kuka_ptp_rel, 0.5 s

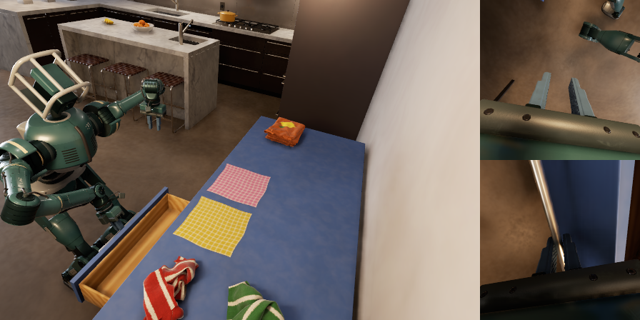R joints 100 36 -126 130 -136 68 19, 412 -138 746, 50 -1 -87, 87 -2 50, 12. L joints 127 61 -90 116 -57 111 -19, 331 259 1051, -1 0 -100, -98 -17 1, 31. Torso joints 265. Base. Camera 1104 -767 1761, -24 78 -57, 93 36 10

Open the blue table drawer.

R: PTP_REL {A1 -0.32, A2 0.82, A3 0.80, A4 4.92, A5 3.49, A6 2.11, A7 1.14}
R: GRIP(5.9)
